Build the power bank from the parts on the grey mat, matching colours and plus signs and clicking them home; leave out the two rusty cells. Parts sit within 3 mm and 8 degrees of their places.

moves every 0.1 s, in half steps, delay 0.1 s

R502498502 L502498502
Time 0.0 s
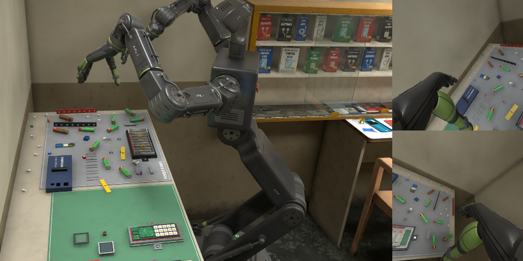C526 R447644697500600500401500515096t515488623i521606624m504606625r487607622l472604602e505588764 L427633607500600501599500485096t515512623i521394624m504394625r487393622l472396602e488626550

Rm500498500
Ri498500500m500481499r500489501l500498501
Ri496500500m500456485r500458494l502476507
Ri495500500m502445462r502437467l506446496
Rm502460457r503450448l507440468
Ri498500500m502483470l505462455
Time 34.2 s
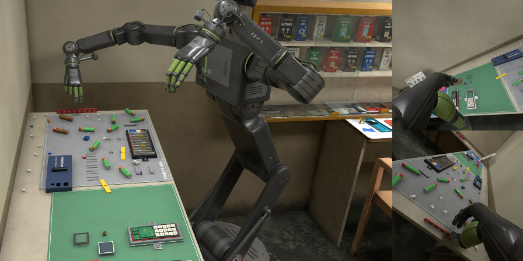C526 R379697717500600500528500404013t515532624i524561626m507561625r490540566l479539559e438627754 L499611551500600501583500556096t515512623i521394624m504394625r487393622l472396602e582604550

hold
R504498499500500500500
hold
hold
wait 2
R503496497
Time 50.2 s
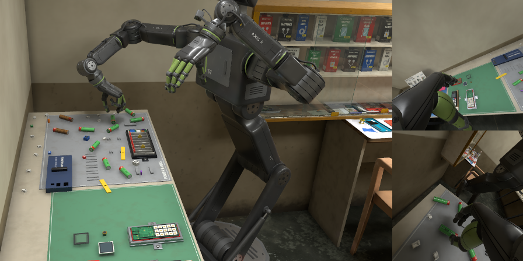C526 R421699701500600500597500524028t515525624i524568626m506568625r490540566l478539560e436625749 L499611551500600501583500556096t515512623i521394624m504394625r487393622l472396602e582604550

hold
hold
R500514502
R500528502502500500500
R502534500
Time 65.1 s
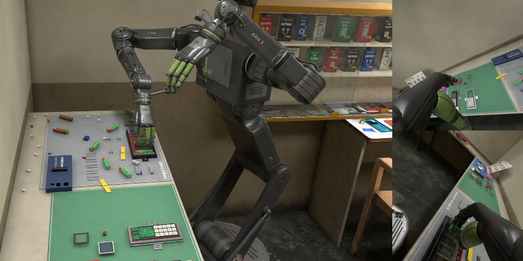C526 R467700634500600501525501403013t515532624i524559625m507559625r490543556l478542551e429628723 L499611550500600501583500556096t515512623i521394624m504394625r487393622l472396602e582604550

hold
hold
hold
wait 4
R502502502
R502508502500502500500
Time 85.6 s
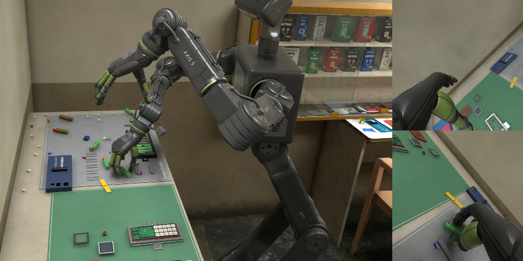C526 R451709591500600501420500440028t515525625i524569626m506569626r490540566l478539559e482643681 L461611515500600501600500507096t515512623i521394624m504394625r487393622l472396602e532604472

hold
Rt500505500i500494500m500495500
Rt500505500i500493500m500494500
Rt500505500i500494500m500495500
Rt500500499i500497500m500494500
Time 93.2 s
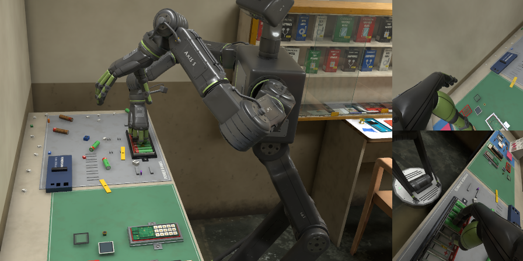C526 R458703645492595529524530408018t515529624i523562624m506563624r490540565l478539559e497628710 L462611514500600501600500507096t515512623i521394624m504394625r487393622l472396602e532604472

R500516516i501506502m500503502
R499496515
R499474513502502500500t500496500i501510502m500507502
R494464499500510500500i500507501
R487466480496520501500i500501499m500502499r500500501
R479478462492536500500i500497499m500499499e484492485
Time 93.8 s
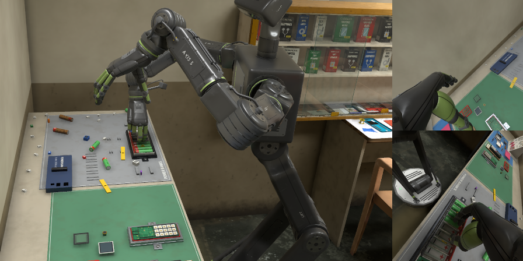C526 R457699647493595530521530407029t515526624i524571627m506570627r490540565l478539559e497626711 L460611516500600501600500507096t515512623i521394624m504394625r487393622l472396602e532604472

R470490447488550501500i500497499e482496482
R460498437486562501500e476500475
R454498430484570503500e476502473
R454498428485574505500
R455496426485574507500
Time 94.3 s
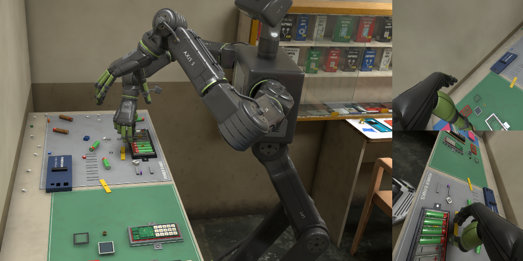C526 R448696632505598520474520405028t515525624i524568625m506569626r490540566l478539559e492625705 L461611515500600501600500507096t515512623i521394624m504394625r487393622l472396602e532604472

R455498426486574509500
R457498427487572513500
R461498435488566513500
R467500442492558512500
R476510458494544511500
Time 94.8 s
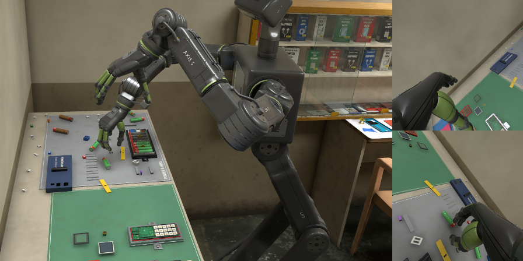C526 R436696611505600503420506440028t515525624i524568625m506569626r490540566l478539559e484628693 L461611515500600501600500507096t515512623i521394624m504394625r487393622l472396602e532604472

R486520472496530509500
R494516489
hold
R502498502500500500500
hold
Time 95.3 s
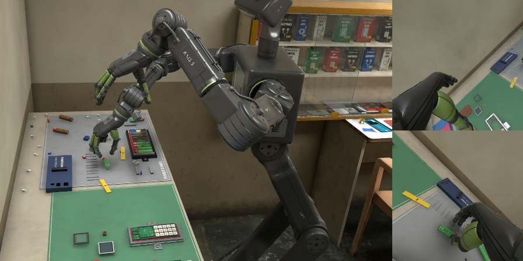C526 R432699604500600500408500461028t515525624i524568625m506569626r490540566l478539559e481634685 L461611515500600501600500507096t515512623i521394624m504394625r487393622l472396602e532604472

R502500502
R503512503
R505526503500498500500
R504534501
R502534502500498500500
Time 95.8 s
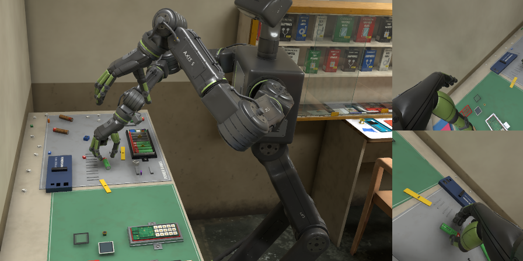C526 R432703604500600500408500460028t515525624i524568625m506569626r490540566l478539559e481635685 L461611515500600501600500507096t515512623i521394624m504394625r487393622l472396602e532604472

R504528501
R502518502
R503510503
R501504504t500504500i500495500m500494499
hold
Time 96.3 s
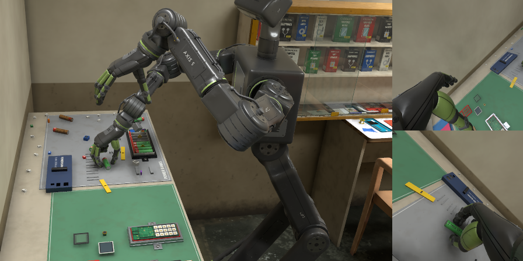C526 R432709604500600500409500459028t515525624i524568625m506569626r490540566l478539559e482639684 L461611515500600501600500507096t515512623i521394624m504394625r487393622l472396602e532604472

Rt500504500i500495500m500494500
R502498502t500504500i500495500m500496500
Ri500495500m500495500
Rt500503500i500495500m500495500
Rt500503499i499498499m500499499
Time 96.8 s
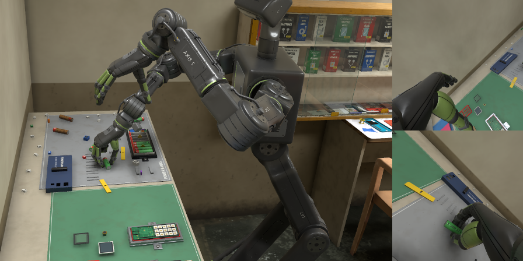C526 R432709604500600500409500459015t515530624i524561626m506561626r490540566l478539559e482640684 L461611515500600501600500507096t515512623i521394624m504394625r487393622l472396602e532604472

Rt501510497i499496498m500497498r500500498l501500499
Rt502516494i498494497m499494496r500500497l501500497
Rt502516495i498493498m499493497r500500497
Ri498491498m499492497r500500497l501500497
Ri499491497r500500497
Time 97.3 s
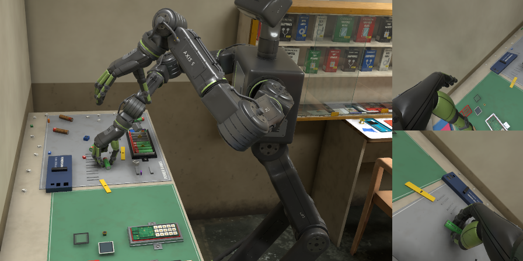C526 R432709604500600500409500459013t515532623i523561625m506560625r490540563l479539556e482640684 L461611515500600501600500507096t515512623i521394624m504394625r487393622l472396602e532604472

Rr500500497l500500498
Rt501515495m500493497r500500497l500500498
hold
Rr500501497l500501498
hold
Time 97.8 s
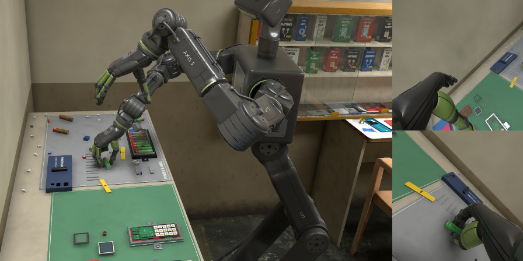C526 R432709604500600500409500459013t515532624i524560625m506560625r490540559l479539553e482640684 L461611515500600501600500507096t515512623i521394624m504394625r487393622l472396602e532604472

hold
R503498503r499501499l500501499
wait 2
Rr500501499l500501499
hold
R502486502e498490498
R502468502e496480501
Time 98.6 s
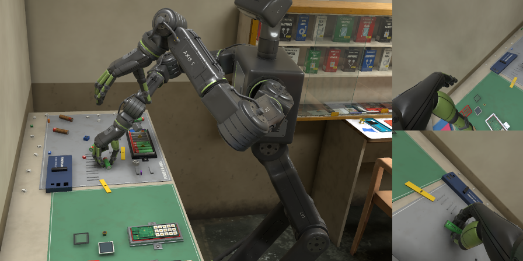C526 R432709604500600500409500459013t515532624i524560625m506560625r490542556l478542551e482640684 L461611515500600501600500507096t515512623i521394624m504394625r487393622l472396602e532604472

R504450507500496500500e499468515
R510442518500486500500e504460530
R519446533500472500500
R530468551500458498500
R536486562500448498500
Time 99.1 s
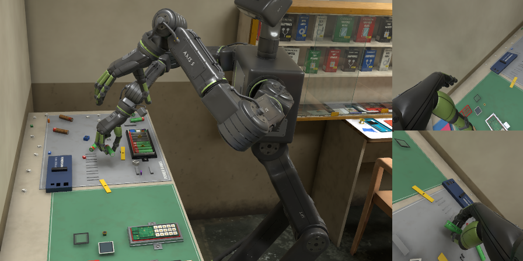C526 R435697609500600501416500446013t515532624i524560625m506560625r490542556l478542551e483631691 L461611515500600501600500507096t515512623i521394624m504394625r487393622l472396602e533604472

R539496565500442498500e538468563
R539498565498442500500e536464553
R536498564498444500500
R536498564500444500500
R539498565500440500500e542526540
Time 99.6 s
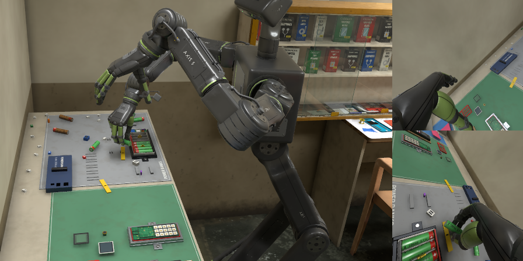C526 R445696626500600500454500411013t515532624i524560625m506560625r490542556l478542551e493623707 L461611515500600501600500507096t515512623i521394624m504394625r487393622l472396602e533604472

R543500573500436498500e543542536
R545500574500434498500
R542498569500436500500
R535500556500446500500
R527510541500460498500
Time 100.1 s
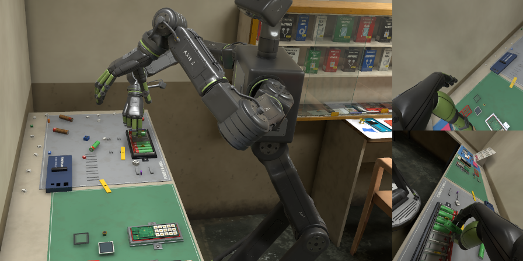C526 R456696645499600500509500400013t515532624i524560625m506560625r490542556l478542551e504629717 L461611515500600501600500507096t515512623i521394624m504394625r487393622l472396602e533604472

R518518527502476498500
R509520512502488500500
R503516503
hold
R502500500
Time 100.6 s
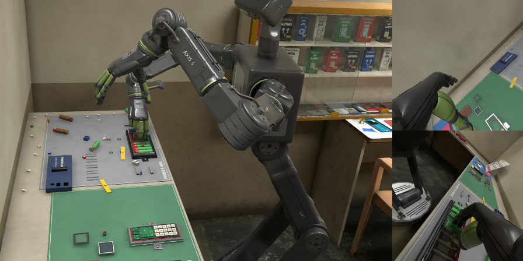C526 R458701650500600500525500403013t515532624i524560625m506560625r490542556l478542551e505631717 L461611515500600501600500507096t515512623i521394624m504394625r487393622l472396602e533604472

hold
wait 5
R499504496
R496512493500498502500
R499514496
R502512500
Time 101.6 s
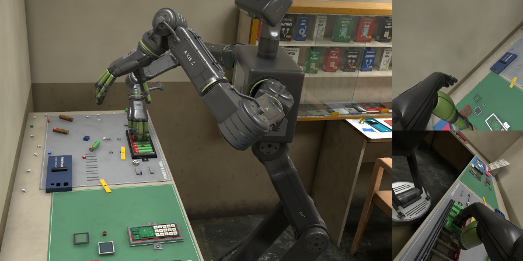C526 R458702649500600500525500403013t515532624i524560625m506560625r490542556l478542551e504632716 L461611515500600501600500507096t515512623i521394624m504394625r487393622l472396602e533604472

R502508502
R502504500
R502506500t501516495i499493498r500501500
Rt500512497i499495499m500495498
R502506502t500504499i500499500m500498500r499500500
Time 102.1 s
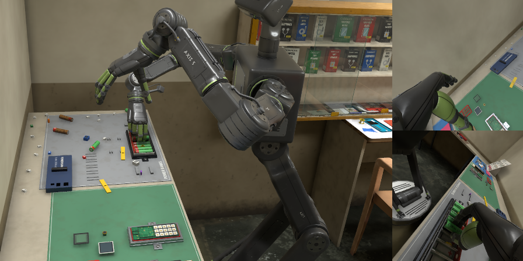C526 R458704648499600500526500403013t514531624i524559625m506559625r490543556l478542551e504633716 L461611515500600501600500507096t515512623i521394624m504394625r487393622l472396602e533604472

Rt500499500i500502500m500501500r500499500
Rt500499499i500503500m500503500
R502506502
Rt501501500
Ri500503501
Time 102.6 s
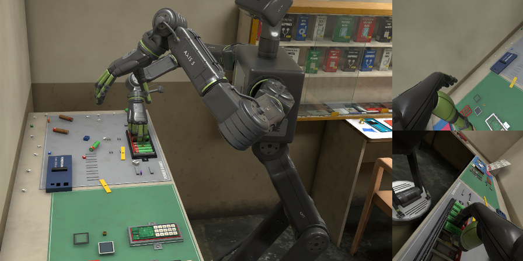C526 R458704648499600500526500403016t514528624i523559624m506560624r490542556l478542551e504633716 L461611515500600501600500507096t515512623i521394624m504394625r487393622l472396602e532604472

Ri500504501m500503502
Rm500504502
R502496500t500502499i501505501
R502486500504500501500i501505501m500505502
R501478504517502504500i501504501m500504502e491476498
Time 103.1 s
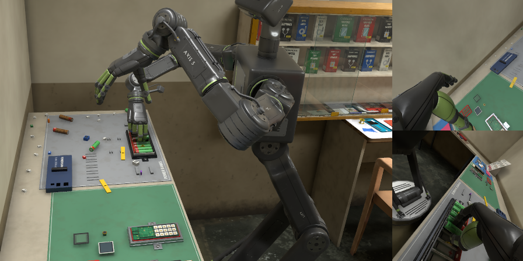C526 R458704649499600500526500403017t515528624i523561624m506561624r490542556l478542551e504633716 L461611515500600501600500507096t515512623i521394624m504394625r487393622l472396602e532604472

R500478508532502507500t500501500m500502500r500500501l500499501e484466493
R498480511539502510500t500500501r500499502l501497503e476468485
R498488509537500510500t500499501r500499506l500499504
R499500506524500507500r500499504l500499503
R501512504i499500500l501499505
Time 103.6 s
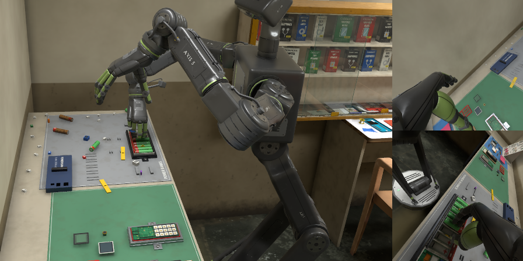C526 R457700651493596526524527407020t515530624i524564625m506565625r490541559l478540553e500626713 L461611515500600501600500507096t515512623i521394624m504394625r487393622l472396602e533604472

R503516503r500500502l501499504
R501522506l501500504
R499524506i500503501r500500502l500500502
R501522504i501505501m501502501r500500502
R501518506m501504502r500500502
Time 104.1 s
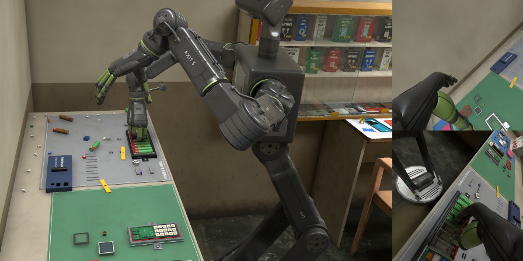C526 R457703652492595530523531408017t515529624i523560624m506562623r490541563l479539559e499627713 L461611515500600501600500507096t515512623i521394624m504394625r487393622l472396602e532604472

Ri501509503
Ri501510503m501507504
Ri501511503m501508504
R502514508i501513503m501509504
R502492508i501514503m501509504
R500470510502502498500t500496500i501518503m501513504
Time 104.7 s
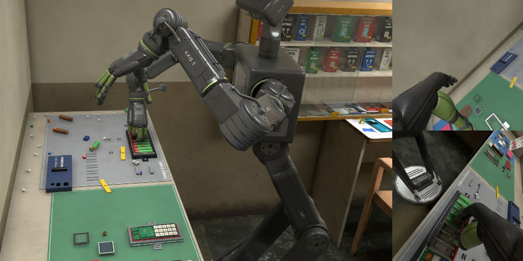C526 R457703652491595529523531408016t515529624i523560624m506561623r490541565l478539559e499627713 L461611515500600501600500507096t515512623i521394624m504394625r487393622l472396602e532604472

R495462524498510498500i501515502m500511503r500499501
R490466547494522499500i500501500m499501499
R482480584489538498500i499493499m499496498r500500501
R470490617485554499500i499492499m500495498e558492542
R463496639484564501500i500495499m500497499
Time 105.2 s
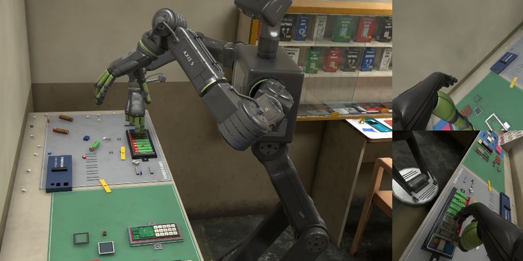C526 R454696663498596527508527404032t514525624i524573626m506571626r490540566l479539559e506625719 L461611515500600501600500507096t515512623i521394624m504394625r487393622l472396602e533604472

R459498648482568504500
R459500650483568506500
R461498650484568510500
R465498641486564511500
R471500627490558510500
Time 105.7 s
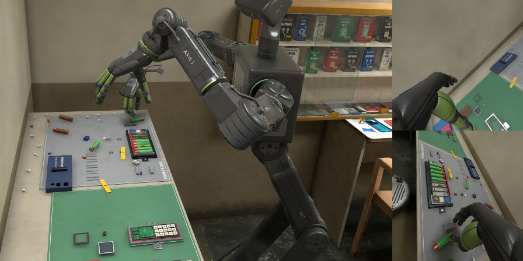C526 R443696701505600508448510415028t514525624i524568626m506569625r490540566l479539559e522625727 L461611515500600501600500507096t515512623i521394624m504394625r487393622l472396602e532604472

R477510593494544510500e502502502
R487518560495530507500
R492514528499514504500
R499506506500504502500
hold
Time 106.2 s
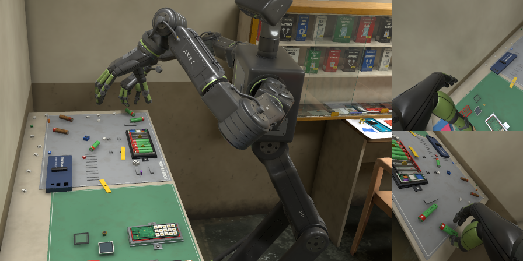C526 R437699724500600500421500439028t514525624i524568626m506569625r490540566l479539559e524627728 L461611516500600501600500507096t515512623i521394624m504394625r487393622l472396602e533604472

hold
hold
hold
R502496498
hold
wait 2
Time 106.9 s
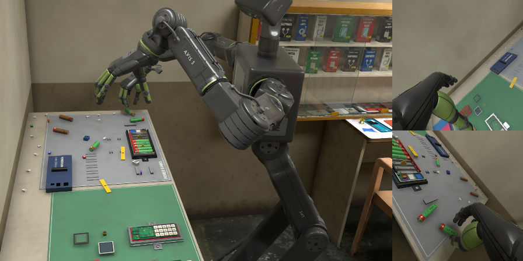C526 R437699724500600500421500439028t514525624i524568626m506569625r490540566l479539559e524626728 L461611515500600501600500507096t515512623i521394624m504394625r487393622l472396602e533604472

R501510494500498500500
R498526492500494498500
R499534494
R500534498
R502528500
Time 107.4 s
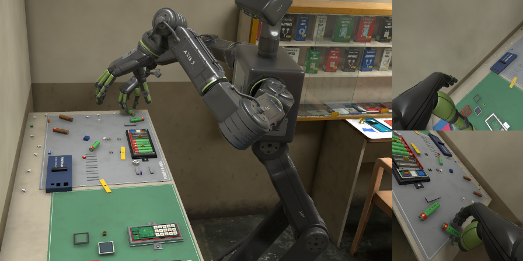C526 R436705723501600500423500437028t514525624i524568626m506569625r490540566l479539559e521629727 L461611515500600501600500507096t515512623i521394624m504394625r487393622l472396602e533604472

R503518497
R503508497
R502502500t501504500i500494500m500495500
hold
Rt500504500i500494500m500495500
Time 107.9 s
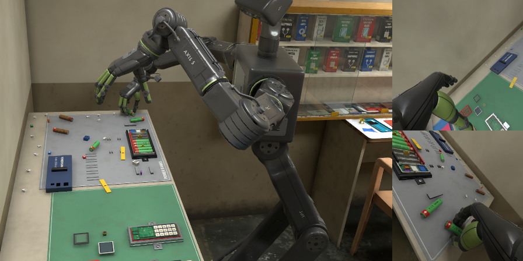C526 R436709723501600500423500437024t515527624i524565626m506566625r490540566l479539559e520631726 L461611515500600501600500507096t515512623i521394624m504394625r487393622l472396602e533604472

R502498498t500504500i500494500m500495500
Rt500504500i500494500m500495500
Rt500502500m500495500
Rt500501500m500499500
Rt501508498i499495498m500497498r500500499
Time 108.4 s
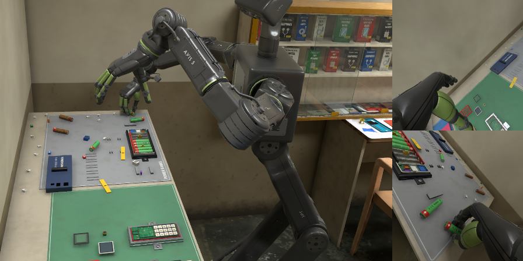C526 R436709723501600500423500437015t515529625i524559626m506560626r490540566l479539559e520631726 L461611515500600501600500507096t515512623i521394624m504394625r487393622l472396602e533604472

Rt502515495i498493497m500495497r500500497l501501498
Rt502520493i498491496m499493496
Rt502518494i498491497r500500497l501500497
Ri498490497m499492497r500500497l500500498
Rl500500498
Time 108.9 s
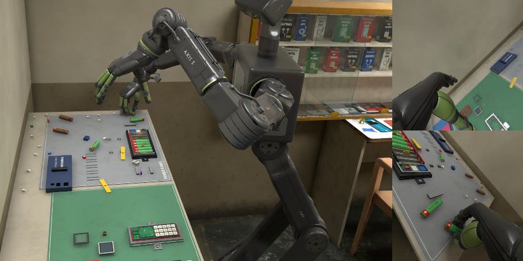C526 R436709723501600500423500437013t515532624i524559626m506560625r490540563l479539557e520631726 L461611515500600501600500507096t515512623i521394624m504394625r487393622l472396602e533604472

Rr500500497l500500498
hold
R502492500r500500497l500501498
R502468498
R502440498r500501498l500501498
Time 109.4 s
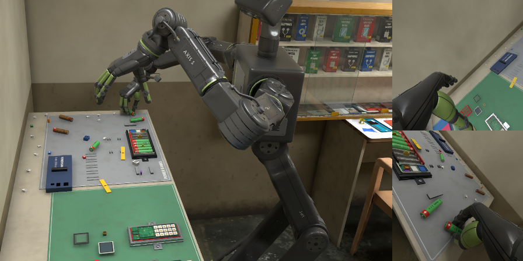C526 R436708723501600500423500437013t515531624i524559626m506560625r491540559l479540553e520631726 L461611515500600501600500507096t515512623i521394624m504394625r487393622l472396602e533604472

R502428500
R502432500
R502456500r499501499l500501499
R502484498500500500500
hold
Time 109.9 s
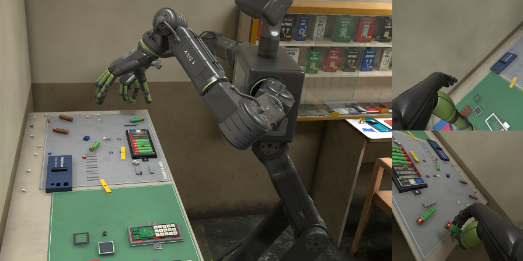C526 R436694723500600500423500437013t515531624i524559626m506559625r490541557l478541552e524626728 L461611515500600501600500507096t515512623i521394624m504394625r487393622l472396602e533604472

Rr500501499
hold
hold
B497503500
B489513500
B479525501
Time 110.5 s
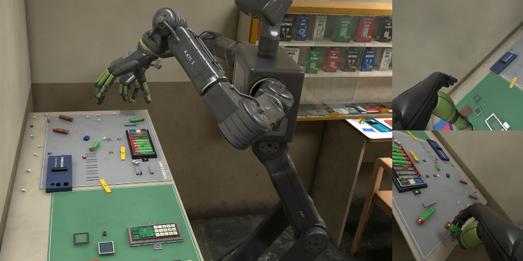C526 R436695723501600500423500437013t515531624i524559626m506559625r490542556l478542551e524626728 L461611515500600501600500507096t515512623i521394624m504394625r487393622l472396602e533604472

B471534501
B469536501
B472532501
B481521501
B493508500
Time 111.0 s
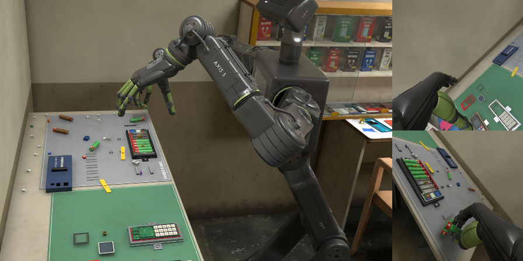C526 R453693705500600500423500436013t515531624i524559626m506559625r490542556l478542551e540625713 L479611497499600501600501508096t515512623i521394624m504394625r487393622l472396602e549604456

hold
hold
hold
hold
hold
